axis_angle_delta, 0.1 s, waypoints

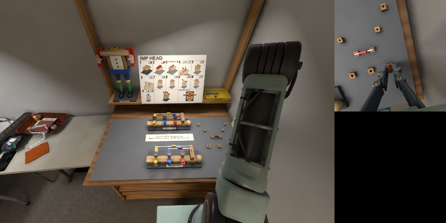R 434 -274 928, 0 0 -100, 1 -100 0, 15. Base. Camera 3 133 1588, 73 -2 -68, -2 -100 0

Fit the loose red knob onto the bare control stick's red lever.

position: -0.5 1.2 3.4; rotation: 0.58 0.80 -0.12 0.2; gripper: 0.0
base: 0.0 0.0 0.0
